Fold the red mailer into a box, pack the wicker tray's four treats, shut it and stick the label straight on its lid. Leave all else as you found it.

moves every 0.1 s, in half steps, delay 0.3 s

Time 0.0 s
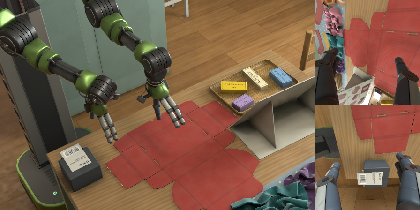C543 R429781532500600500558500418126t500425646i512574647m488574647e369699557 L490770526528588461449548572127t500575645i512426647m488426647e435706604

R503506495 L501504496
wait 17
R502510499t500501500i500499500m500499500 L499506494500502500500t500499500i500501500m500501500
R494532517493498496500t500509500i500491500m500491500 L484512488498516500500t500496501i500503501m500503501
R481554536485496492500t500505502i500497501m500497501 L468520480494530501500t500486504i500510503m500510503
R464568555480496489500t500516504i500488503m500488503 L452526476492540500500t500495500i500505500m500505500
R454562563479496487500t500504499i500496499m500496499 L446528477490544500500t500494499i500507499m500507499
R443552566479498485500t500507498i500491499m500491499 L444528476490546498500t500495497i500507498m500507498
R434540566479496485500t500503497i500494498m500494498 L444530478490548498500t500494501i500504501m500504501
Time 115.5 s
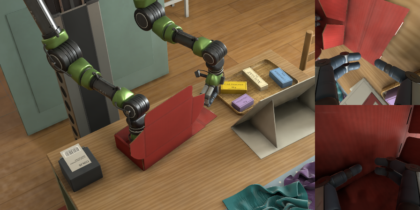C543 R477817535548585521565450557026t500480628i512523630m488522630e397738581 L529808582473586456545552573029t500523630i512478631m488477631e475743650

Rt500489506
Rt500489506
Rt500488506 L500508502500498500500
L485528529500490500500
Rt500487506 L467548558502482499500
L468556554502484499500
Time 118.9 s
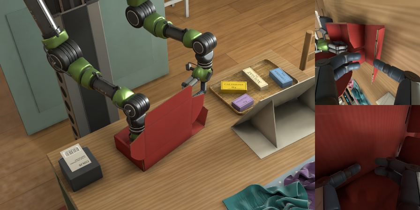C543 R477816535548585520565450557029t500477630i512523630m488522630e397738581 L510799582453572449558569544026t500520628i512478631m488477631e465745660

L571546556t500507500m500498499
L552540541t500505500
L530524522t500500499
Lt500497500
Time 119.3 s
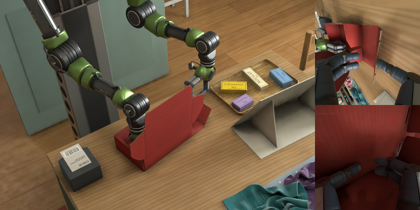C543 R477816535548585520565450557029t500477630i512523630m488522630e397738581 L515801587453572449558569543038t500529630i512474631m488474631e466745660

hold
hold
Lt500499500
Rt500486505 L499518496
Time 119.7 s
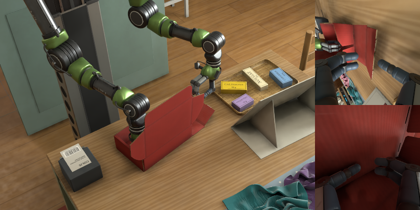C543 R477816535548585520565450557029t500477630i512523630m488522630e397738581 L520805591452572449558569543039t500529630i512473631m488474630e468745659

L495542495502498499500
L486556488
L477552478502498499500
L465534465
L456516454
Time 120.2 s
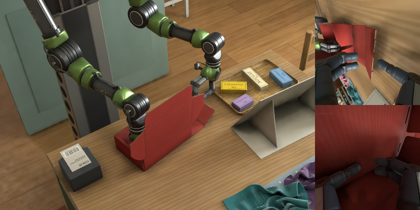C543 R477816535548585520565450557029t500476630i512523630m488522630e397738581 L520807591453572449558569544038t500528630i512473631m488474630e468745659

L452486453
L455446456497500503500
Rt500487506 L456416460494500507500
L452402460491502510500
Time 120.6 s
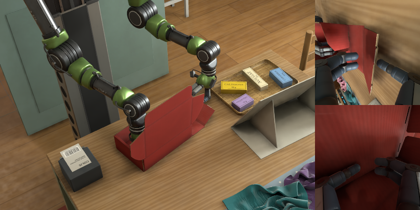C543 R477816535548585520565450557029t500476629i512523630m488522630e397738581 L514813587454573450558568545038t500528630i512473631m488474630e467745659

L439408454491502510500
Rt500488506 L426422447491502510500
L413442442491502510500
L404464439491502512500t500498499
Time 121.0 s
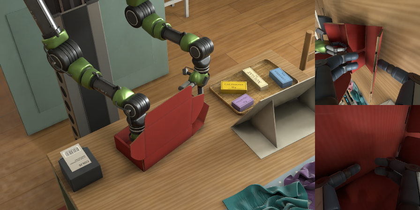C543 R477816535548585520565450557029t500476629i512523630m488522630e397738581 L506801580452570448556570543039t500529630i512473631m488474630e464745661

L399486440491502512500
L396508444491502512500
L399514475490502508500t500499500i500502499m500501500
L404512530489500503500t500497499i500504499m500503499
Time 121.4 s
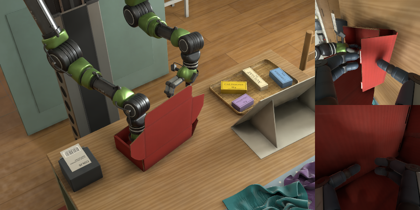C543 R477816535548585520565450557029t500476629i512523630m488522630e397738581 L495790572449566445554574540039t500529630i512473631m488474630e462745662

L427506579490500498500t500494498i500506498m500505499
L463504608493500494500t500491497i500507498m500507498
Rt500487506 L509510613496500491500t500495499i500504499m500505499
L552518609498500491500t500504502i500497501m500498501
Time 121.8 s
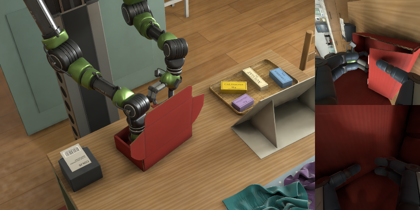C543 R477816535548585520565450557028t500477629i512523630m488522630e397738581 L477789565445560442550579535036t500527629i512474631m488474630e459745667

L580532602500498490500t500506503i500497502m500497502
L591544592500498490500
L577546572
L548534540501500494500
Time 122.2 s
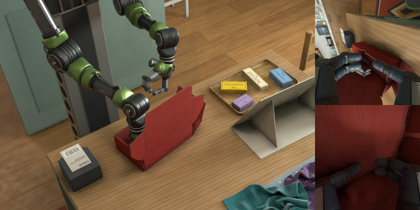C543 R477816535548585520565450557029t500477630i512523630m488522630e397738581 L473790585448560440554578532024t500520627i512479629m488480629e448743684

L523518516
hold
hold
hold
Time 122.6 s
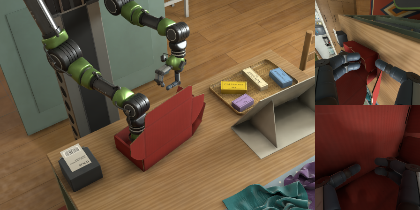C543 R477816535548585520565450557029t500477630i512523630m488522630e397738581 L485796599451562439557576532031t500525629i512477631m488477631e441742683

L537526517
L572546532500500498500
L591550522501498496500
L589538491i500499500m500499500
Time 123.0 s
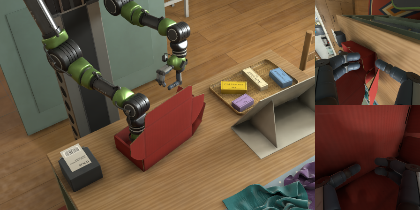C543 R477816535548585520565450557029t500477630i512523630m488522630e397738581 L486796599452563439558575532031t500525629i512477631m488477631e441742682

L585522447499500498500
L581512415496502499500t500502500i500498500m500497500
L557504403491502502500m500498500
L523496405487502503500t500503500i500497500m500497500
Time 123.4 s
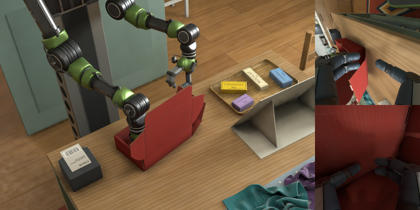C543 R477816535548585520565450557029t500477630i512523630m488522630e397738581 L498803603453564439558574532031t500525629i512477631m488477631e444743675

L484484414483502504500
L456472417481504504500t500502500i500497500m500498500
L440474424483504504500
L439484430485502503500m500499500
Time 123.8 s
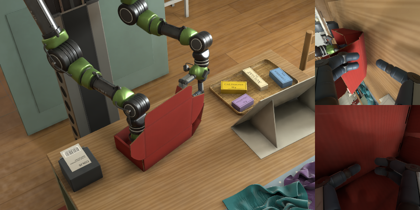C543 R477816535548585520565450557029t500477630i512523630m488522630e397738581 L508803589451561437558576528036t500527629i512475631m488475631e458745667

Rt500487505 L441496438490502500500
L445504445492500498500
L456508454495498495500i500499500
L467512465500496490500
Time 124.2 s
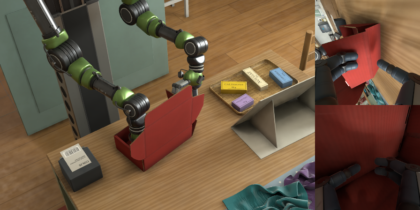C543 R477816535548585520565450557029t500477630i512523630m488522630e397738581 L500799576449553432558580519039t500529629i512472631m488473631e458745667

L477514476511492480500
L483518484523488475500t500499500i500499501m500501500
L490522489528484468500i500500501
L491526494531484466500t500500501i500499501
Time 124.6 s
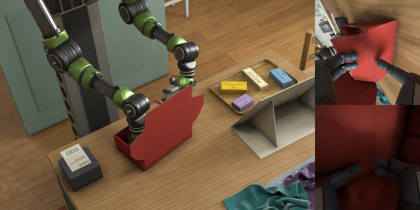C543 R477816535548585520565450557029t500476629i512523630m488522630e397738581 L492799568451552430560578517039t500529629i512473630m488472631e457745668

L495526497531484464500t500497499i500502500m500503499
L496526499531484464500
Rt500488506 L500526500531482464500t500496499i500503500m500503499
L500524500531482464500
